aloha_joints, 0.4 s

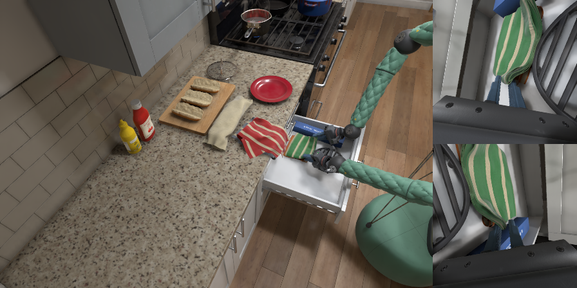R joints 44 27 -116 74 -30 -56 41, 671 -144 58, 83 6 -56, 56 1 83, 17. L joints -1 2 -22 69 -1 -9 -76, 676 24 54, 79 -30 -53, -56 0 -83, 17. Torso joints 866. Base. Camera 563 1065 1366, 37 -53 -76, -87 -48 -8
[-0.023, 0.038, -0.382, 1.206, -0.017, -0.150, -1.320, 0.16, 0.770, 0.465, -2.028, 1.294, -0.518, -0.974, 0.718, 0.16, 0.866, 0.000, 0.000, 0.000]

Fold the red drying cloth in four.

[-0.047, 0.039, -0.379, 1.238, -0.025, -0.159, -1.320, 0.16, 0.765, 0.478, -2.026, 1.326, -0.521, -0.994, 0.708, 0.16, 0.866, 0.000, 0.000, 0.000]
